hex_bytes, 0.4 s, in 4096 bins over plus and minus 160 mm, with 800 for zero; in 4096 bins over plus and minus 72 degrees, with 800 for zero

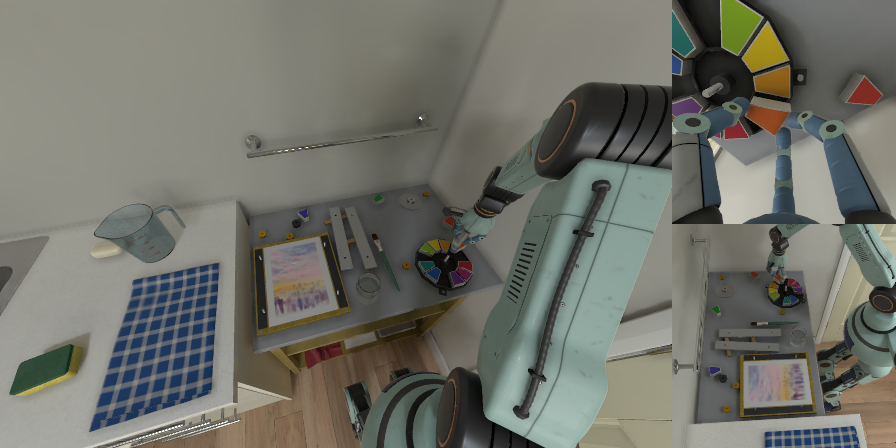R 422 637 449, 1 100 3, 74 -3 68, 34, tips 0 -51 147, 11 5 146, -10 5 146. Base. Camera 700, 0 78 63, 100 0 0

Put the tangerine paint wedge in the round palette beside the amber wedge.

7F38018397FA7FE7F8DE3800800800800800800800800800800800800
